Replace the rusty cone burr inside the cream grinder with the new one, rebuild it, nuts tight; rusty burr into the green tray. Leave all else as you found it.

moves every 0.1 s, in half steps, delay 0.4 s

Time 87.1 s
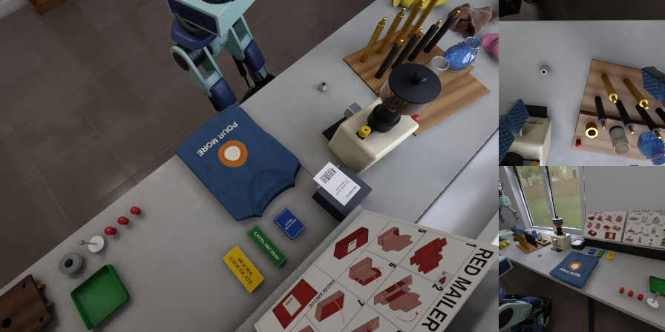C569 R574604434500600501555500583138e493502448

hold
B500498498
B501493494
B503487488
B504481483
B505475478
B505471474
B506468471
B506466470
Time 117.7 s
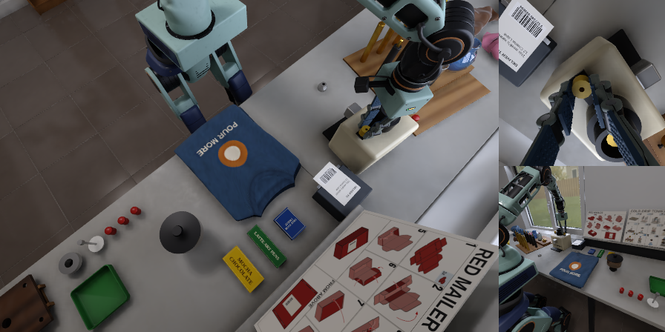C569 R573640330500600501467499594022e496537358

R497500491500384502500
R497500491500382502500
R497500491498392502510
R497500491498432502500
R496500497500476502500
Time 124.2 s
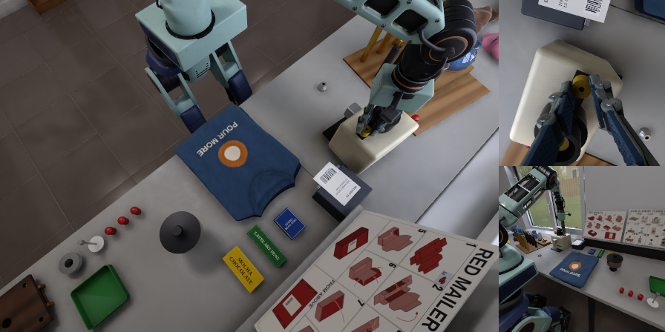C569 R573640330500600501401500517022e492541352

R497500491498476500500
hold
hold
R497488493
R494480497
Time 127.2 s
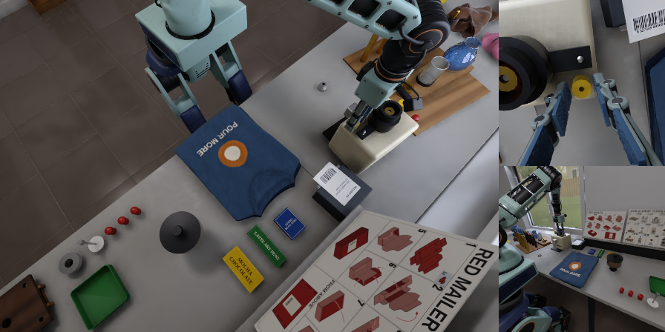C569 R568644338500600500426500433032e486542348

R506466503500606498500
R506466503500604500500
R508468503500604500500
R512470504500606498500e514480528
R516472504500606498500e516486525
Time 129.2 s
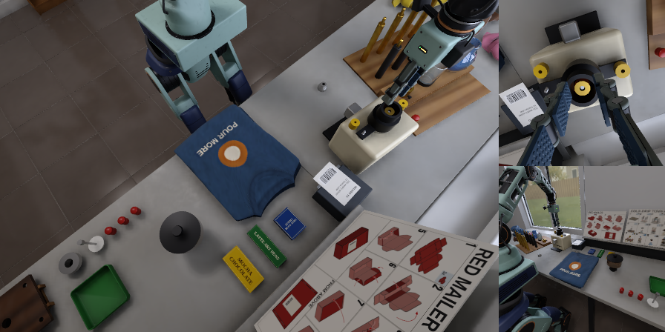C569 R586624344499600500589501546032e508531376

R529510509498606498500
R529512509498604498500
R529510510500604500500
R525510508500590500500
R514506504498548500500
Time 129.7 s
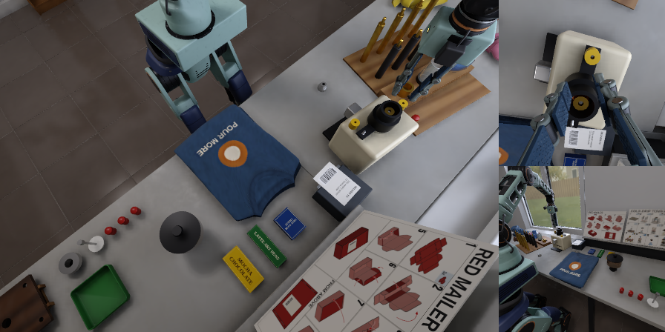C569 R595626347499600500586501449032e516537381

hold
R498500500500500498500
hold
hold
R502534500500500500500
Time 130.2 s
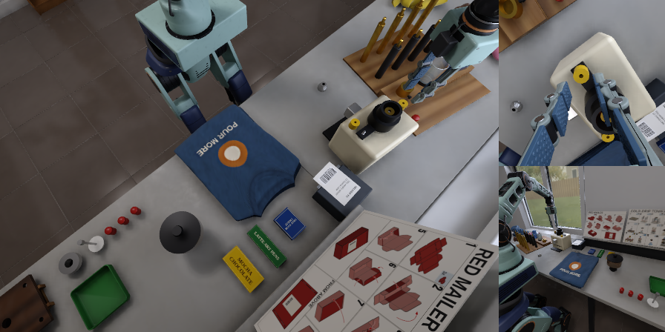C569 R601628349499600500522500403032e523543386

R502566500
R502564500
R502534500
R500514500
R500510500
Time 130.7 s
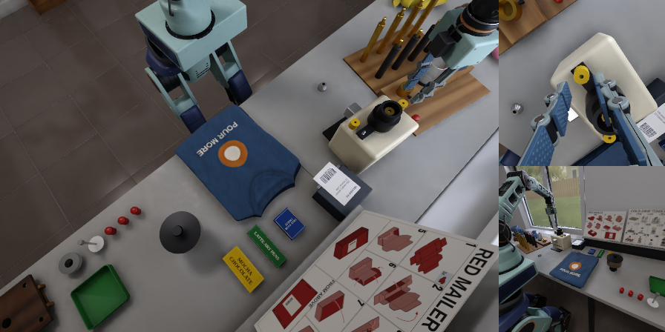C569 R601631349500600500522500402032e523543385

hold
hold
R500500500500500500478
hold
hold
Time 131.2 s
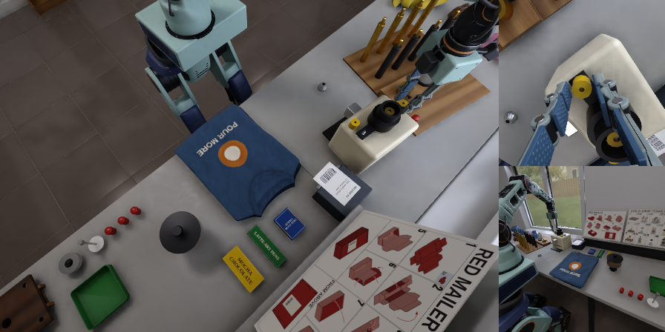C569 R601641349500600500522500402032e524546385

hold
R500500500
hold
hold
hold
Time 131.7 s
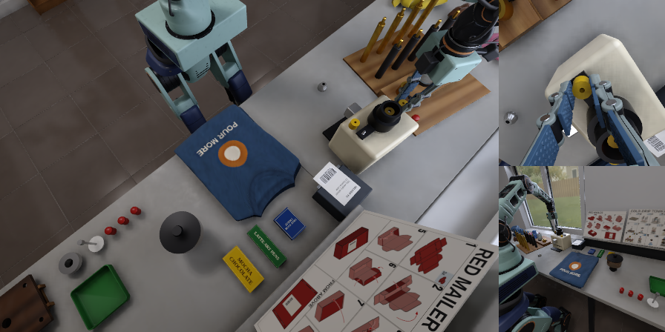C569 R601641349500600500522500402023e525546385

R500500500500450500500
R500500500500400500500
R500500498500380500500
R500500498500382500500e488502474
R500500498500380500500
R501500496500384500500
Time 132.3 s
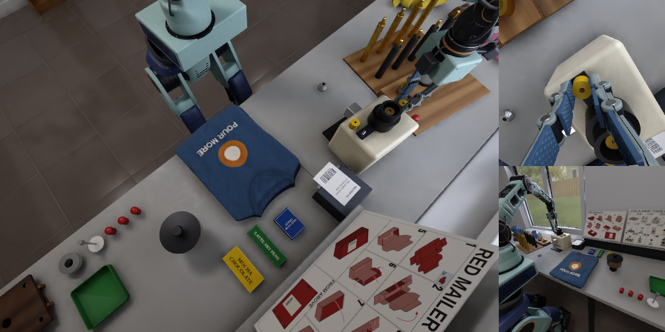C569 R601641349500600500535500406022e524546384

R501500496500382500500
R501500496500380500500
R501500496498382502500
R501500496498384502500
R501500494500380500500e490512474
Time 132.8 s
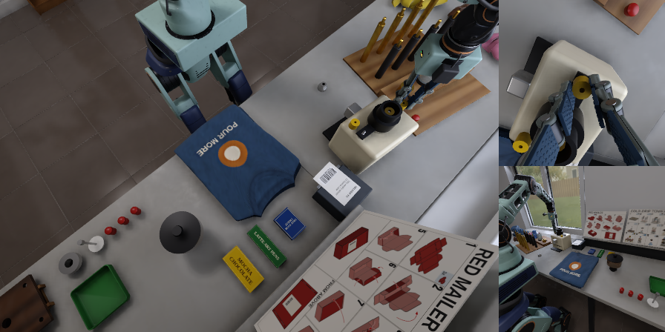C569 R601641350500600500598500480022e522546378

R501500494500382502500
R501500494498382502500
R501500496498380500500
R501500496500382500500
R501500494500382500500
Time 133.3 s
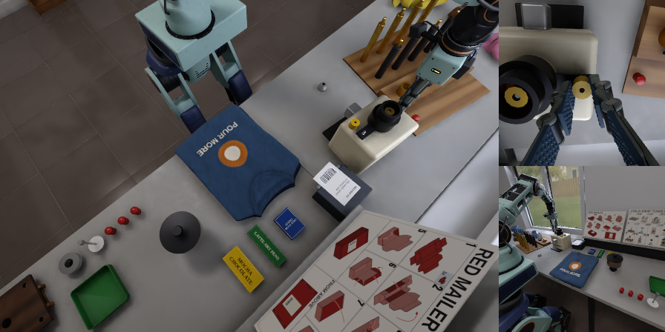C569 R601641350500600500551500586022e519547373

R501500496500382500500e493514477
R501500496498384500500
R501500496498382500500
R501500496498382502500
R501500496500382502500
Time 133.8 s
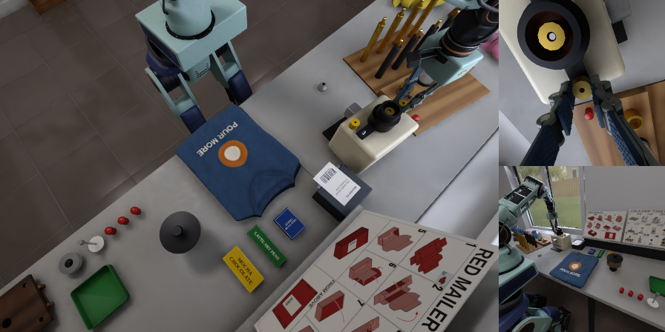C569 R601641350500600500445500583022e517550368

R499500496500384502500e495518481
R499500496500382502500
R499500494500390502510
R499500494500430500500
R499500496500476500500
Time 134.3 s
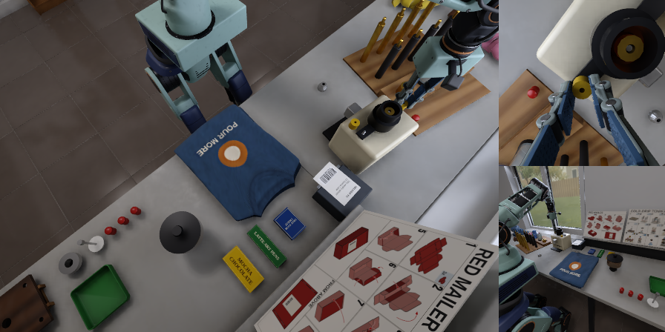C569 R601641350500600500401500487022e516554363

hold
R500500502498508502500
R500500500500550500500
R500500502500594498500
R500500502500616500500
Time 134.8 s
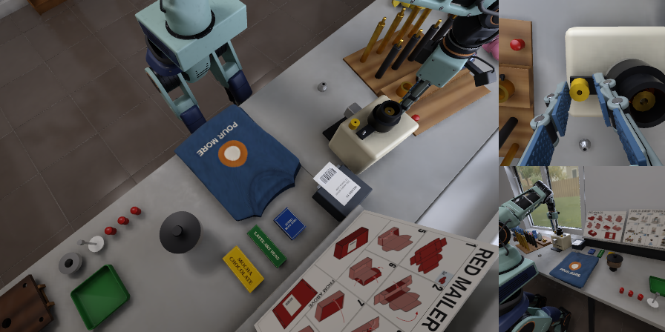C569 R601641349500600501437501423032e515556360

R500500502500618500500e504492513
R498502514502618500500
R497502518502620498500
R500498500498620498500
R500500498500620500500
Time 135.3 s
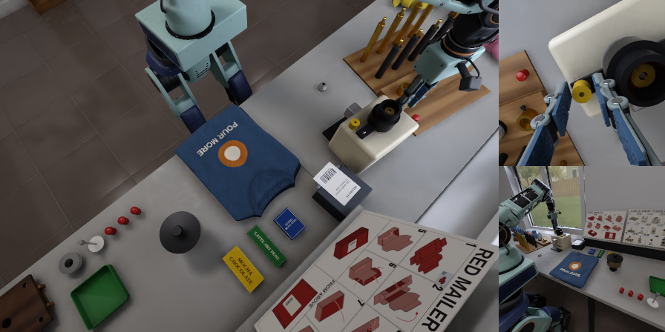C569 R602640348500600499404500470032e516554362

R502500502500618500500
R500500500500620500500
R498498500500620498500
R500500500500620498500
R500500500500618500500e506496513
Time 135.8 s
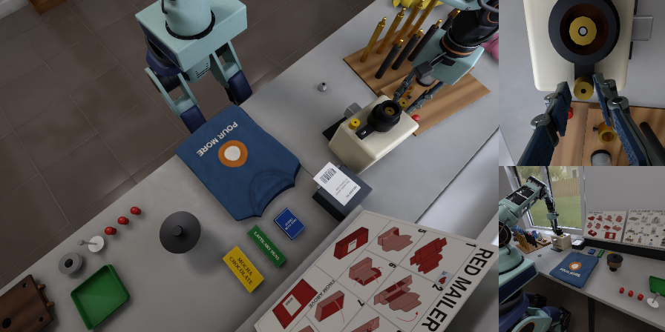C569 R601641349500600500431500573032e517551367

R502500500500618500500
R500500500500618498500
R500500502500618498500
R500500502500618500500
R502500500500616500500
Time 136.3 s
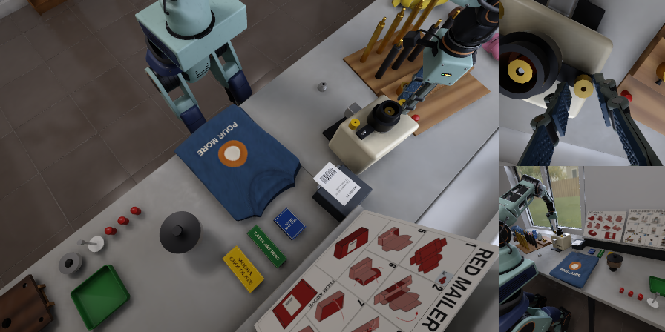C569 R601641349500600500536500593032e519548372

R500498500500618500500
R500498502500618498500
R500500502500618498500
R500502500500612500500
R500502500500566500500
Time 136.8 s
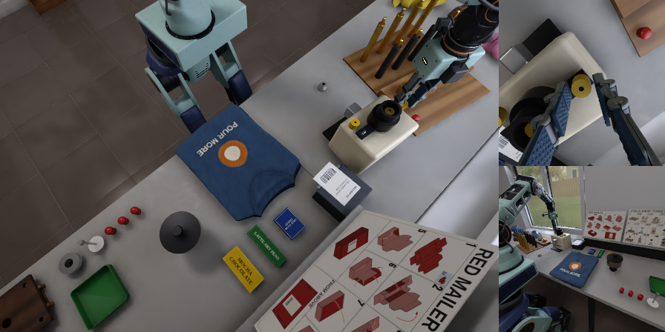C569 R601641349500600500600500509032e521547377

R500500500500524500500
hold
hold
R500502500500498500478
hold
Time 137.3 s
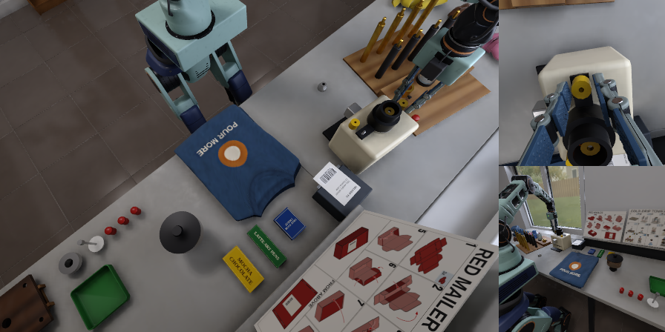C569 R601641349500600500564500423032e523546382

R500500500
hold
hold
hold
R500500500500492500500
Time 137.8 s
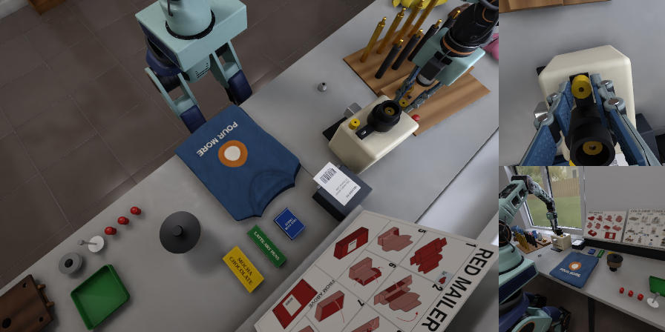C569 R601641349500600500563500422023e523546383

R500500500500450500500
R500500498500406500500
R500500498500386500500e488502474
R500500498500384500500
R500500498500380500500
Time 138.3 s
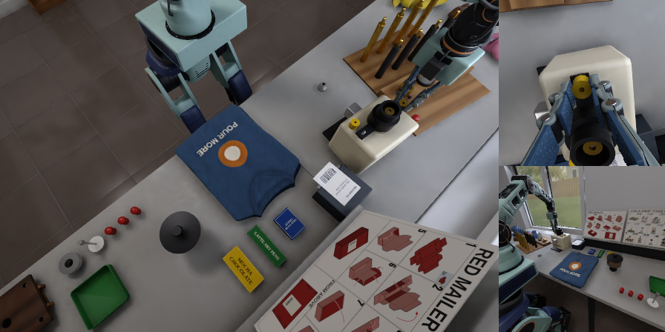C569 R601641349500600500564500423022e523546382

R500500498500380500500
R501500496500380500500
R501500496500382502500
R501500496500382502500
R501500496500380500500e490510476
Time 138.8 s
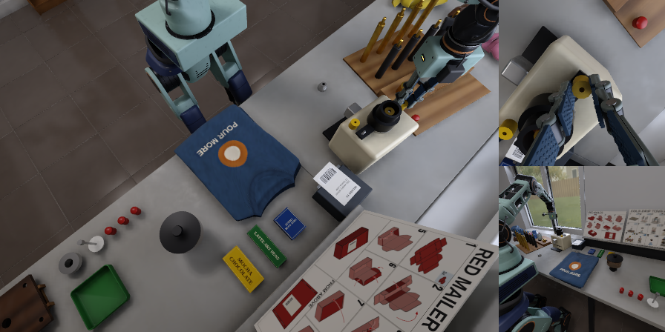C569 R601641350500600500599500514022e521546377

R501500496498380500500
R501500496498382500500
R501500496500380500500
R501500496500380502500
R499500494498380502500e491514478
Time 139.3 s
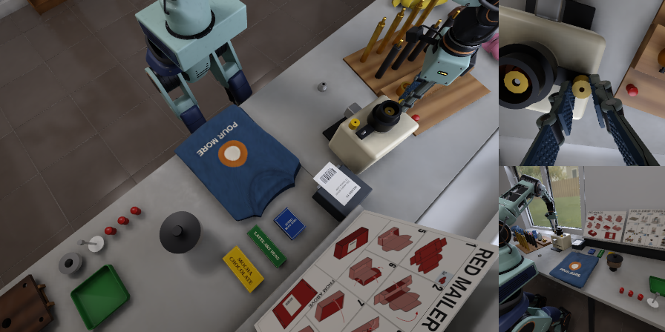C569 R601641350500600500531500595022e519548372

R499500494500382500500
R499500494500382500500
R499500494500384500500
R499500494498382500500
R499500494498380500500
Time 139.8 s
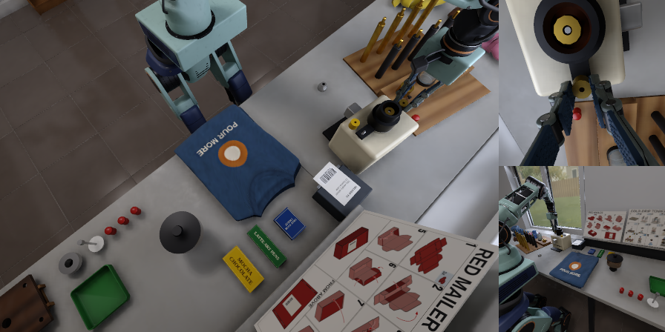C569 R601641350500600500436500577022e517551367

R499500494498382502500
R499500494498390502510e496518483
R499500494500432502500
hold
R500500500500496500500
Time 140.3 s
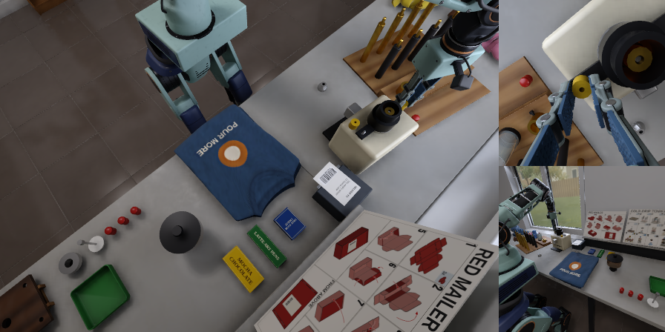C569 R601640350500600501406500465022e515554362

R500500502500508500500
R500500500500550500500
R500500500500596500500
R500500502498614498500
R500500502500616498500
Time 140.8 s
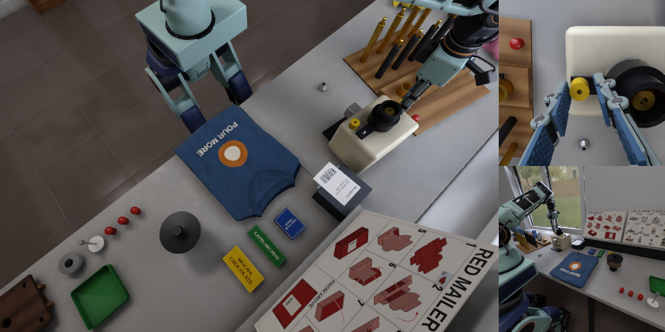C569 R601640349500600500437500422032e515557360

R497502510502620500500
R499504520502618500500
R501500504498620500500
R500500498500620498500
R500500500500618498500e502492510
